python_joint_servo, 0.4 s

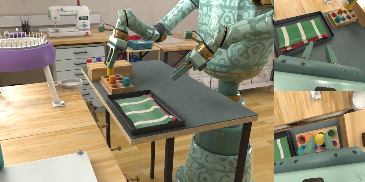R joints 47 5 -35 82 56 -119 74, 578 -96 105, 38 0 -93, 1 -100 0, 29. L joints 87 68 -117 135 32 -47 -103, 408 192 123, 58 -40 -71, -57 -82 -1, 39. Torso joints 413. Base. Camera 884 1049 427, -33 -87 -35, -94 35 1
right.servo_j([0.817, 0.091, -0.616, 1.438, 0.982, -2.072, 1.294])
right.gripper.move(0.029)
left.servo_j([1.523, 1.183, -2.042, 2.364, 0.560, -0.818, -1.790])
left.gripper.move(0.039)
torso.move(0.413)
base.move(0.000, 0.000, 0.000)

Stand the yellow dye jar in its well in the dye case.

right.servo_j([0.800, 0.101, -0.635, 1.415, 0.946, -2.002, 1.263])
right.gripper.move(0.025)
